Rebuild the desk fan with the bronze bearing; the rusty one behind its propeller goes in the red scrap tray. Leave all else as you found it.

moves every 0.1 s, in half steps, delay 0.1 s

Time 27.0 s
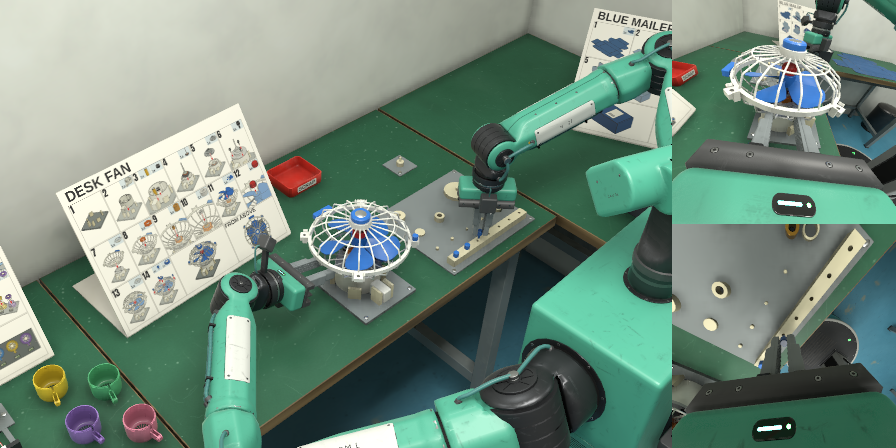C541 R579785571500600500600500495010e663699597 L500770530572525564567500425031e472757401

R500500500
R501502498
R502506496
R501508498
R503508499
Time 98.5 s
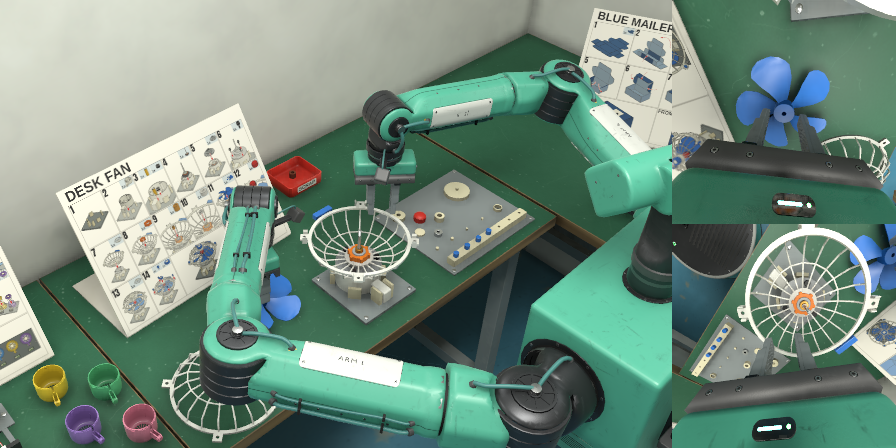C541 R528756555500600500401500488031e611710588 L468787528501600500546500411041e470725434

R576520559500442500500e582518537
R574532556500442500500e577530533
R571550553501444498500e572542529
R566566550501450498500e567548525
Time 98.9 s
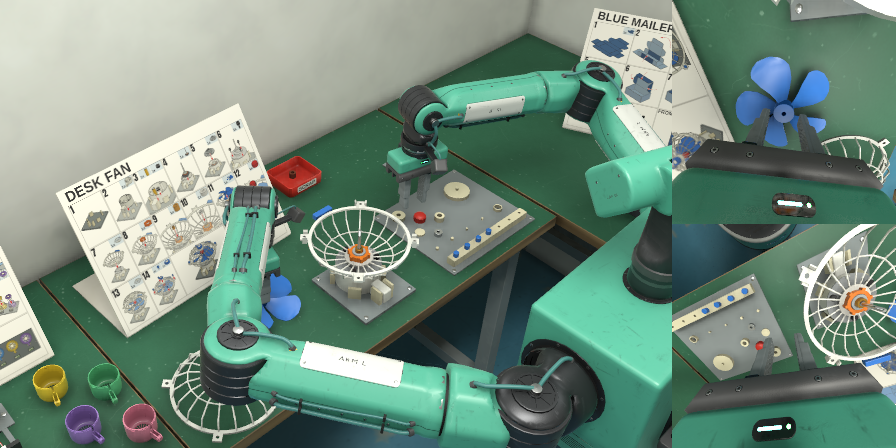C541 R544762567499600500416499446031e630715597 L468786528501600500546500411041e470725434

R559578546500454500500e565546520
R551584538500460500500
R545584533500464500500
R533572524500474500500
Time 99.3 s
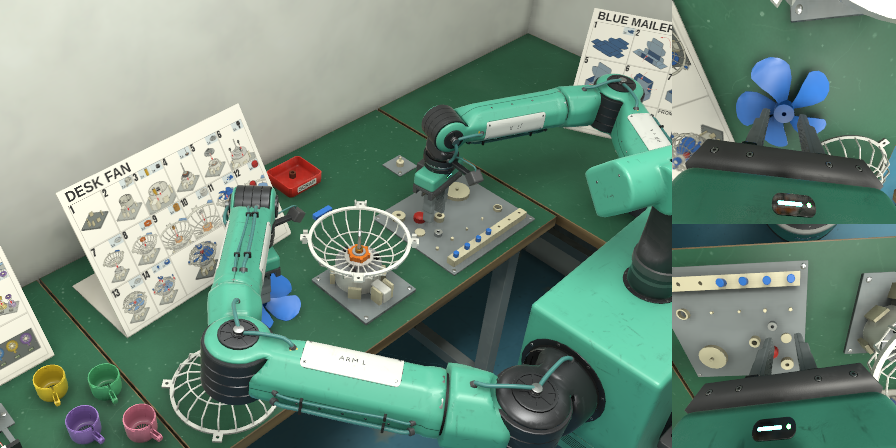C541 R556780577499600500438500421031e645725602 L468786528501600500546500411041e470725434

R519552512500488500500
R507530503500496500500
R503512499
hold
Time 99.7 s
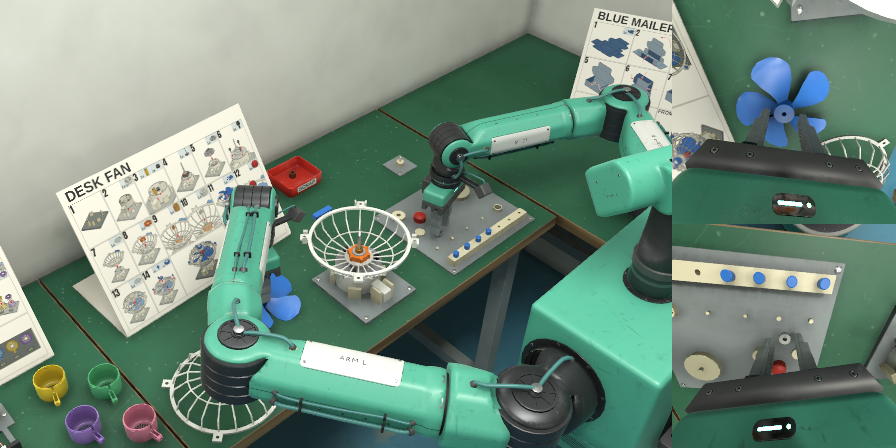C541 R560791580499600500446499416031e650731602 L468786528501600500546500411041e470725434

hold
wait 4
R499498497
hold
R499498497
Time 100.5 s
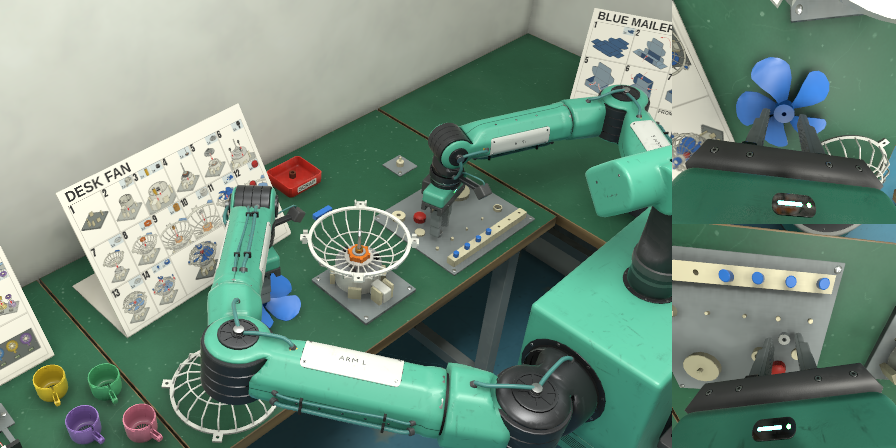C541 R559791580499600500446499416031e650731602 L468786528501600500546500411041e470725434

hold
hold
R501506498
R501512498
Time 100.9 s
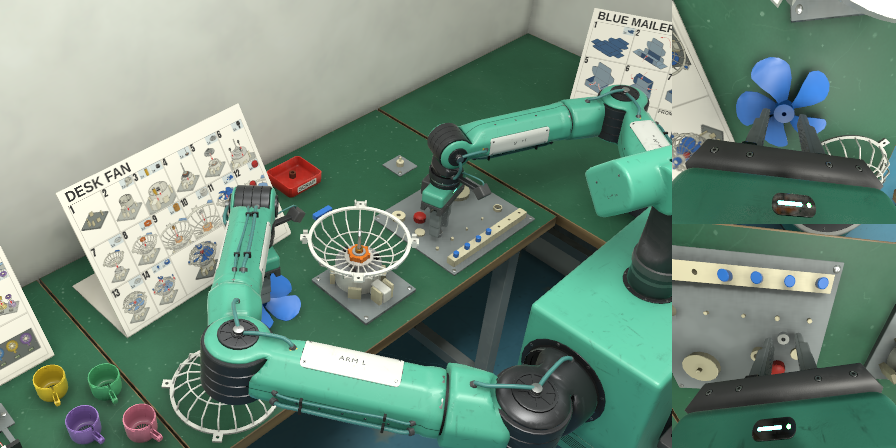C541 R559791580499600500446499416031e650731602 L468786528501600500546500411041e470725434

R500514500
R500510500
R503506499
R503502499
